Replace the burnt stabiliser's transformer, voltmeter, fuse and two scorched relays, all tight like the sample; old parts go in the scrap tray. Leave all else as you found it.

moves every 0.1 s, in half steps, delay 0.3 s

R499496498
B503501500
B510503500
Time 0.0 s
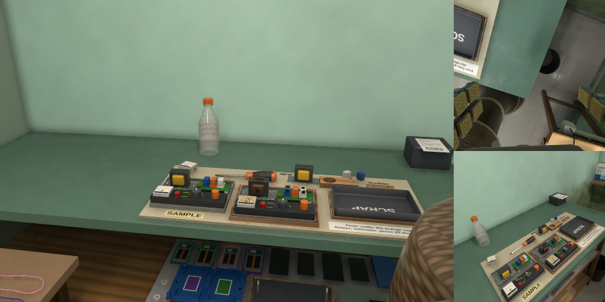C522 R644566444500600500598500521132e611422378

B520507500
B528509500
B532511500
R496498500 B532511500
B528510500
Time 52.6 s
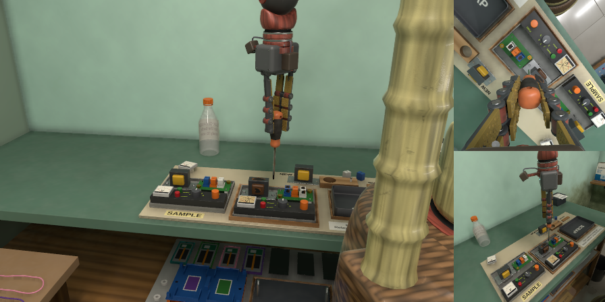C522 R524569470500600501426501433025e554425401

R504536498
R504548498
R503538501501500502500
R503530496
R503518496
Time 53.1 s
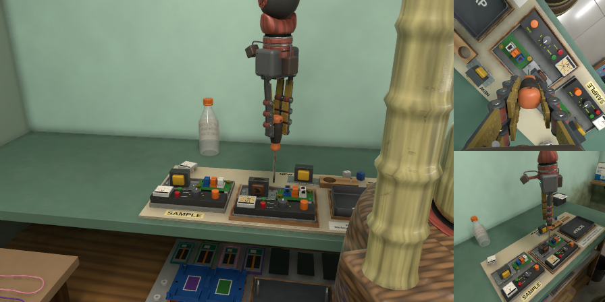C522 R524572469501600500426500433025e553427403

R503508496
hold
hold
R502504499500456500500
R504504498500412500500
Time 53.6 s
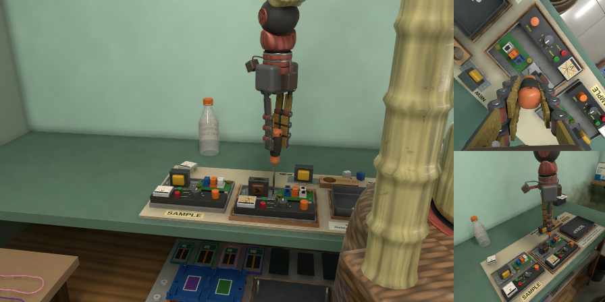C522 R524579470500600500426500433025e551431406

R504506498501388502500
R505506497501386502500
R504506498501386502500
R504504498502386499500
R503504496502386499500
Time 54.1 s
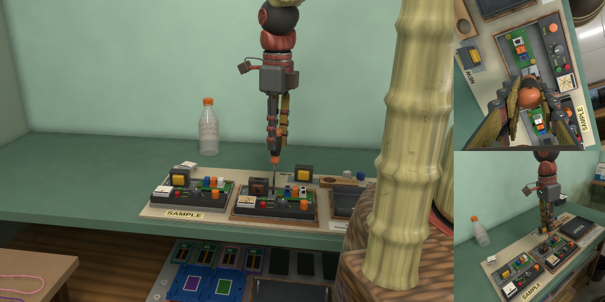C522 R524579470500600500474500404025e552431407

R504504498500386500500
R504504498500386500500
R504504498501384502500
R504504498501384502500
R504504498500386500500
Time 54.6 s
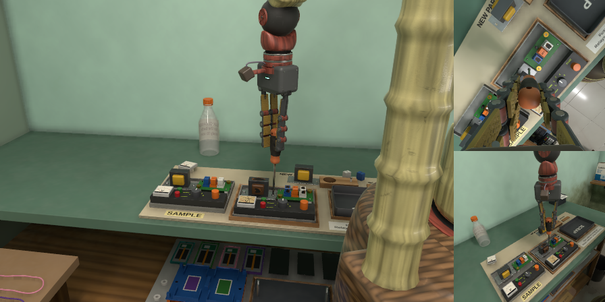C522 R524579470500600500558500418025e551431407

R502504499502386499500
R501504497502386499500
R501504497502384499500
R504504498500384500500
R504504498501386502500
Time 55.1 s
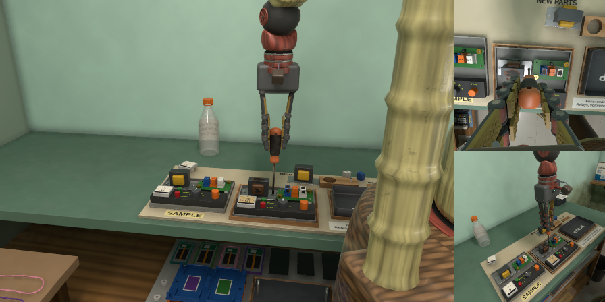C522 R524579470500600500599500512025e552431407

R504504498501386502500
R501504497502386499500
R501504497502384499500
R501504497502384499500
R503504496500386500500
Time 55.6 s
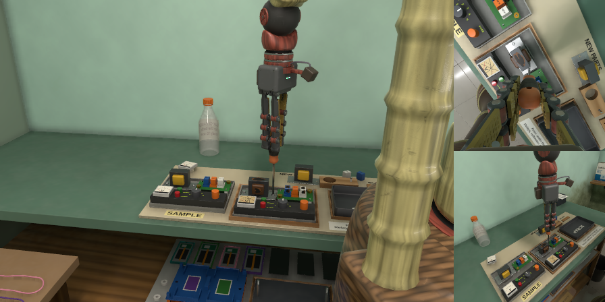C522 R524579470499600500545501589025e552431407

R503504496500386500500
R503502496501392502500
R503494496503428501500
R503486496502476499500
R502484499502538499500
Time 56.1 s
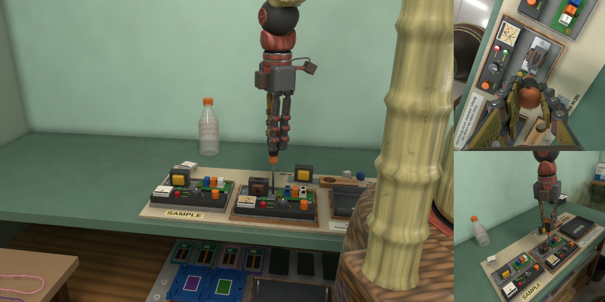C522 R524579470500600500451500587025e552431407

R502488499500584500500
R504496498500608500500
R504496498500612500500
R504496498500612500500
R504496498500614500500
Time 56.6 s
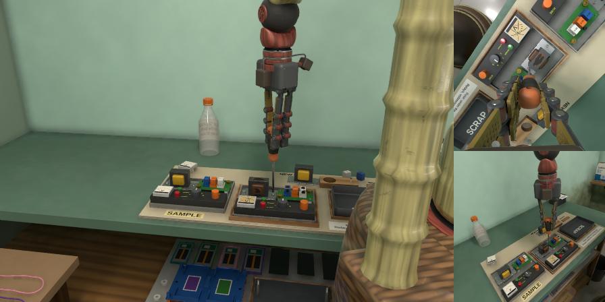C522 R524578470500600500465500594025e552430406

R504496498500614500500
R504498498500614500500
R504498498501612502500
R503498496501612502500
R503496496500614500500
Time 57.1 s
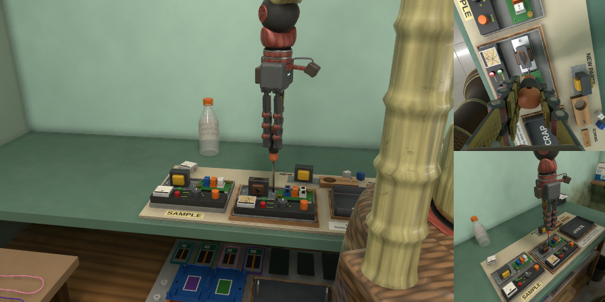C522 R524578470500600500558500581025e552430406

R503496496500614500500
R504496498500614500500
R503496496500614500500
R503496496500614500500
R503498496500612500500
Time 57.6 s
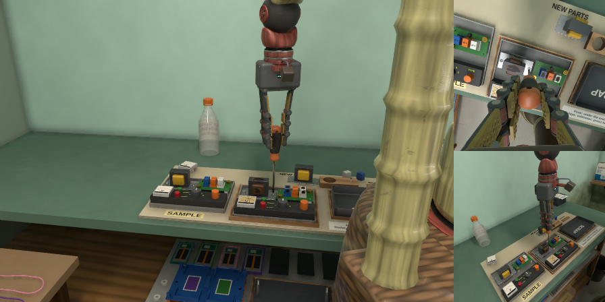C522 R524578470500600500600500497025e552430406

R503498496500612500500
R502498499500614500500
R502496499502614499500
R501496497502614499500
R501496497500614500500
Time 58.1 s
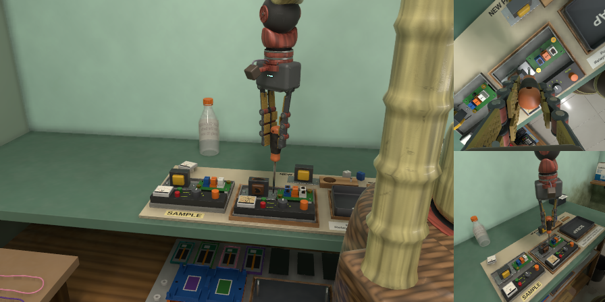C522 R524578470500600500561500421025e552430406

R501498497501614502500
R502498499501612502500
R504498498500606500500
R504504498500570500500
R502510499
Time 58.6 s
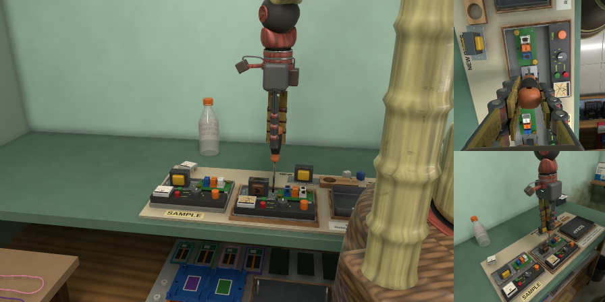C522 R524578470500600500459500409025e552430406

R501510497
R501504497500500500500
hold
hold
R504504498501456502500
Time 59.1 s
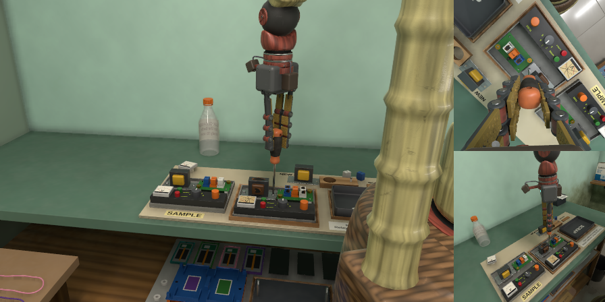C522 R524579470500600500426500432025e551431407

R504504498501412502500
R504504498500388500500
R504504498500386500500
R504504498501384502500
R505504497501384502500
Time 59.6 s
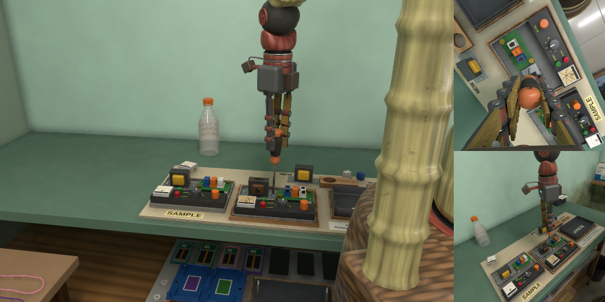C522 R524579470500600500447500415025e552431407

R504504498501384502500
R504504498502384499500
R504504498502384499500
R504504498500384500500
R504504498500384500500
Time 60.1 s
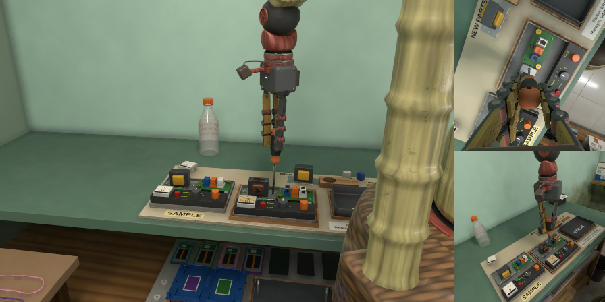C522 R524579470500600500549500413025e552431407

R504504498500384500500
R504504498501384502500
R504504498500384500500
R503504496502384499500
R501504497502384499500
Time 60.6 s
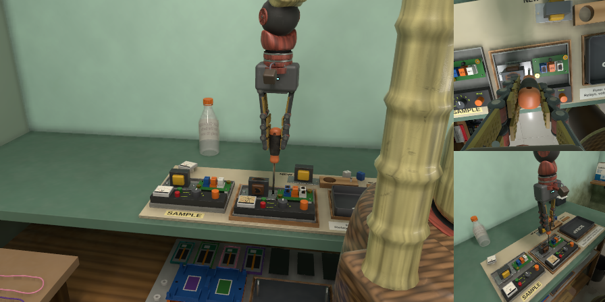C522 R524579470500600500599500483025e552431407

R503504496502384499500
R504504498500384500500
R504504498500384500500
R504504498500386500500
R501504497502384499500
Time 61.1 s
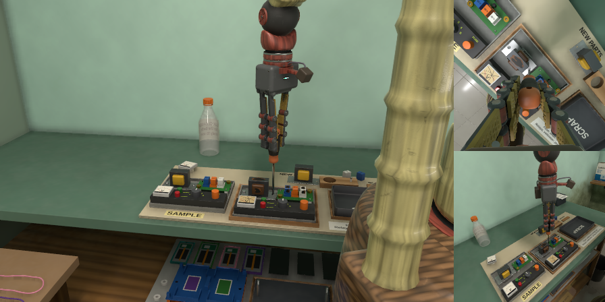C522 R524579470500600500569500573025e552431407

R503504496502384499500
R503504496502384499500
R504502498501392502500
R504494498501428502500
R504486498502476499500
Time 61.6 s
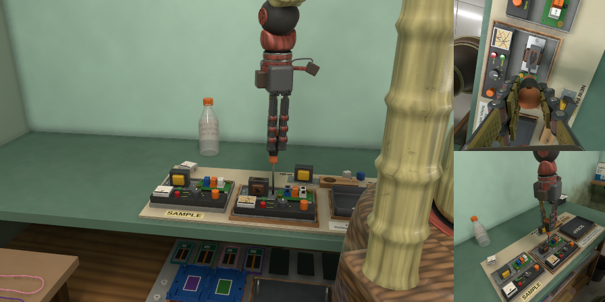C522 R524579470500600500468500595025e551431407

R501484497502536499500
R501488497502582499500
R503496496500608500500
R504496498500612500500
R504496500500614500500
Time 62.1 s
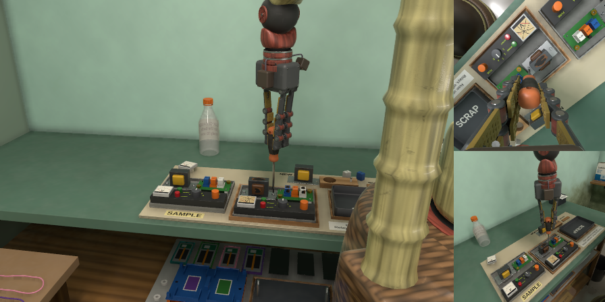C522 R524578470500600500448500585025e552430406

R504496500500614500500
R504498498501614502500
R503498496501612502500
R503496496500612500500
R504496498500614500500
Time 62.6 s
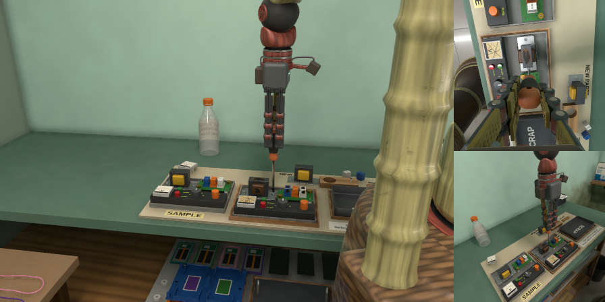C522 R524578470500600500532500595025e552430406

R504498498500614500500
R504498498500614500500
R503496496500612500500
R503496496500614500500
R503496496500614500500
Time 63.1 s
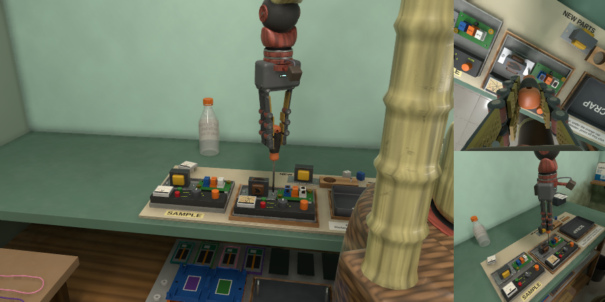C522 R524578470500600500597500526025e552430406

R503498496500614500500
R502498499503612501500
R501498497503612501500
R501496497500614500500
R503496496500614500500
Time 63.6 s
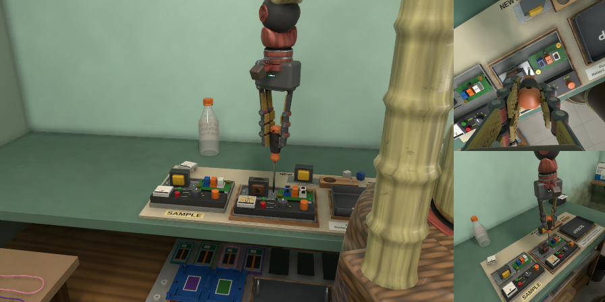C522 R524578470500600500575500434025e552430406

R504496498500614500500
R504496498500614500500
R502496499500614500500
R501498497502606499500
R501506497502570499500
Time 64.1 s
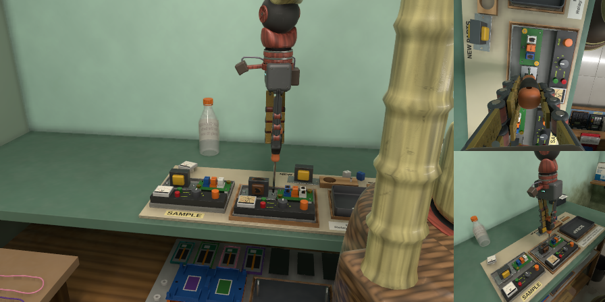C522 R524578470500600500478500403025e552430406

R501512497
R504510498
hold
R504504498501500502500
hold
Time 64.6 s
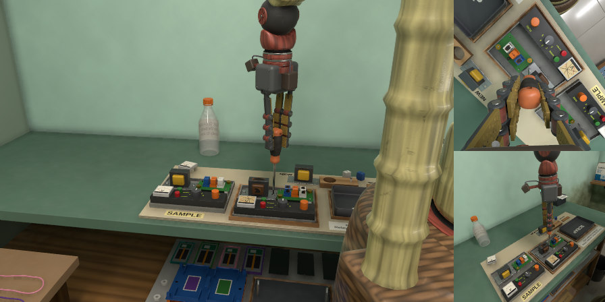C522 R524579470500600500426501433026e551431406

hold
R502504499500456500500
R504504498500412500500
R504504498501386502500
R505504497501384502500
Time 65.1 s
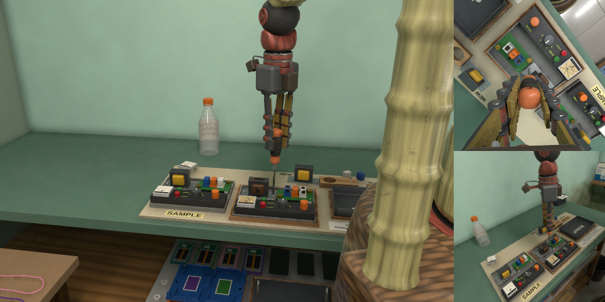C522 R524579470500600500427500432025e551431407

R504504498501384502500
R504504498500384500500
R503504496502384499500
R503504496503384501500
R504504498501384502500
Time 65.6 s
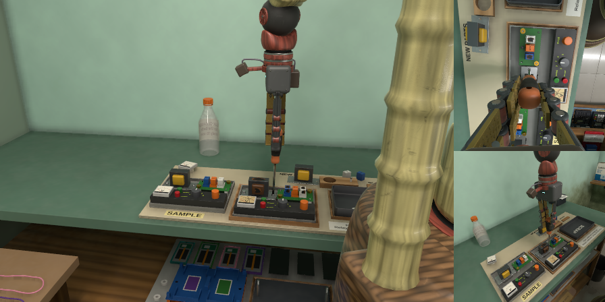C522 R524579470500600500512500401025e552431407

R504504498500384500500
R504504498500386500500
R504504498500386500500
R504504498500384500500
R504504498500384500500
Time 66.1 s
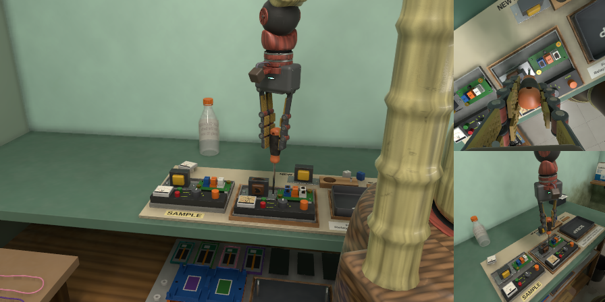C522 R524579470500600500590500455025e552431407

R503504496502384499500
R503504496502384499500
R501504497502384499500
R502504499500384500500
R502504499500384500500
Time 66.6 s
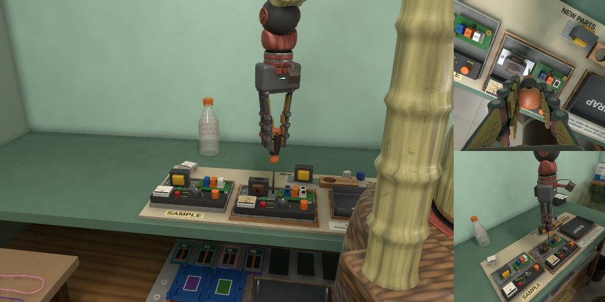C522 R524579470500600500587500549025e552431407

R504504498500384500500
R503504496502384499500
R503504496503384501500
R503504496502384499500
R504502498500392500500
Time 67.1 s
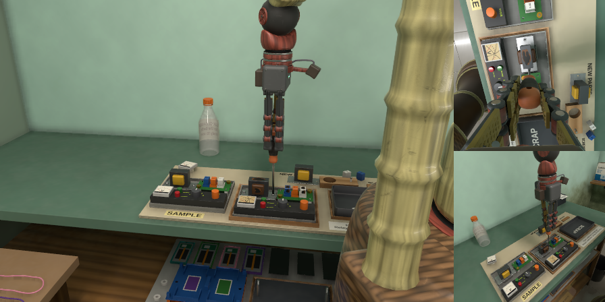C522 R524579470500600500507500600025e552431407

R504494498500428500500
R504486498500476500500
R504484498502536499500
R503488496502582499500
R503496496502608499500
